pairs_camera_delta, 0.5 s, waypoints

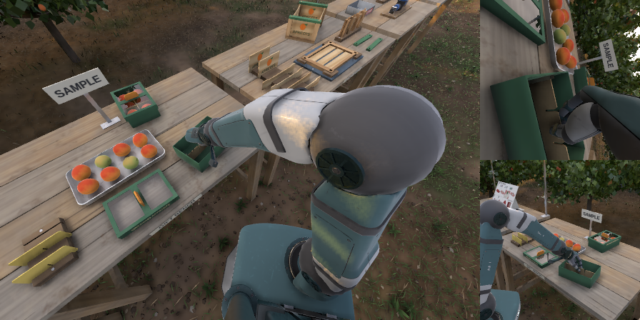R -141 -72 694, 14 8 99, -95 -26 16, 0, tips 15 40 124, 21 55 126, 4 53 123. Base. Camera 594, 0 -54 -84

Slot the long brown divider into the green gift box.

position x=+1 y=+0 z=-2 rotation rx=-0.2 ry=+0.4 rz=-0.1 grip=+4 thumb thumb_x=+0 thumb_y=-3 thumb_z=+0 index index_x=+0 index_y=+3 index_z=+0 middle middle_x=+0 middle_y=+4 middle_z=+0 | base forward=+0 left=+0 turn_left=+0.0
